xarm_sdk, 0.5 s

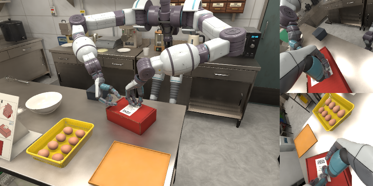R 711 -80 936, -8 93 -36, 63 -23 -74, 12, tips 21 35 153, 23 81 155, 9 54 93. L 652 24 907, 3 16 -99, 20 97 17, 13, tips 21 -41 153, 30 -75 155, 6 -74 155. Base. Camera 1443 409 1464, -79 -37 -49, -41 91 -2
right.set_servo_cartesian([710.7, -80.4, 936.3, -115.7, -34.4, 20.4])
right.set_gripper_position(84)
right.move_thumb(21.1, 35.2, 152.9)
right.move_index(23.0, 80.6, 155.0)
right.move_middle(8.9, 54.3, 93.1)
left.set_servo_cartesian([652.3, 24.2, 906.6, 170.5, 0.0, 168.1])
left.set_gripper_position(89)
left.move_thumb(21.5, -41.5, 153.5)
left.move_index(29.8, -74.5, 154.7)
left.move_middle(5.6, -74.3, 154.6)
base.move(0.0, 0.0, 0.0)

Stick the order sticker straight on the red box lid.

right.set_servo_cartesian([700.0, -128.4, 977.8, -115.7, -34.3, 20.4])
right.set_gripper_position(143)
right.move_thumb(21.0, 28.4, 153.0)
right.move_index(22.0, 87.9, 155.0)
right.move_middle(8.8, 53.8, 93.1)
left.set_servo_cartesian([656.9, 24.1, 903.7, 170.2, 0.0, 168.1])
left.set_gripper_position(115)
left.move_thumb(21.4, -41.6, 153.4)
left.move_index(30.3, -81.3, 156.5)
left.move_middle(5.9, -74.8, 154.3)
